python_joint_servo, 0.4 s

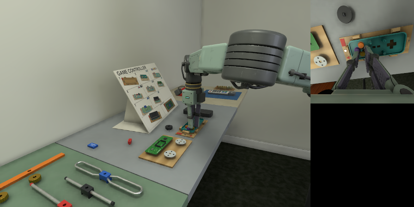R joints -38 103 90 121 79 84 -48, 608 -163 39, 1 0 -100, -56 -83 -1, 17. Torso joints 616. Base. Camera 657 561 342, 14 -95 -28, -99 -13 -4
arm.servo_j([-0.662, 1.799, 1.562, 2.108, 1.377, 1.463, -0.844])
arm.gripper.move(0.017)
torso.move(0.616)
base.move(0.000, 0.000, 0.000)

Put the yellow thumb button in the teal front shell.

arm.servo_j([-0.672, 1.823, 1.529, 2.053, 1.322, 1.495, -0.857])
